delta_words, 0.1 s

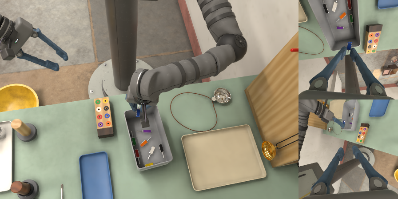R -237 742 450, 67 74 -7, -66 55 -51, 30. L 22 917 371, -6 99 12, -99 -7 9, 13. Camera 1064, 6 91 40, 100 -7 0

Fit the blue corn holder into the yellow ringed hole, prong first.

R right 11 down 7 near 11 tipaway 9 cw 8 L left 12 up 7 away 3 tipnear 8 cw 9 tipleft 1 close 1
